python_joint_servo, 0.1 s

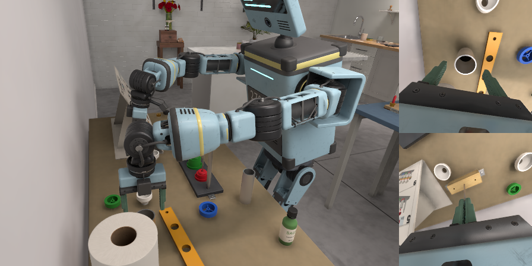R joints 105 -2 -94 47 -93 85 -122, 611 -9 1044, 14 -2 -99, 17 99 0, 3. L joints 104 25 -104 37 101 -84 -81, 642 342 1005, 0 0 -100, -100 3 0, 84. Torso joints 497. Base. Camera 706 910 1513, -31 -84 -45, -94 33 4
right.servo_j([1.836, -0.028, -1.633, 0.813, -1.617, 1.478, -2.130])
right.gripper.move(0.003)
left.servo_j([1.821, 0.442, -1.811, 0.638, 1.771, -1.459, -1.418])
left.gripper.move(0.084)
torso.move(0.497)
base.move(0.000, 0.000, 0.000)

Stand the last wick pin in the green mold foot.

right.servo_j([1.874, -0.031, -1.615, 0.803, -1.599, 1.515, -2.140])
right.gripper.move(0.000)
left.servo_j([1.821, 0.442, -1.810, 0.637, 1.771, -1.459, -1.419])
